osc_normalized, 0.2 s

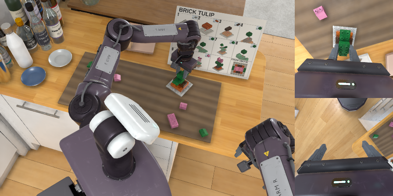R 408 -175 323, 0 0 -100, 0 100 0, 110. L 572 355 110, -1 0 -100, -26 97 0, 30. Base. Camera -20 -232 1176, 30 45 -84, 83 -56 0

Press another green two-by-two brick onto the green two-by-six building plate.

[0.000, 0.000, 0.000, 0.000, 0.000, 0.000, -1.00, -0.003, -0.001, -0.020, 0.000, 0.000, 0.000, 0.64, 0.000, 0.000, 0.000]
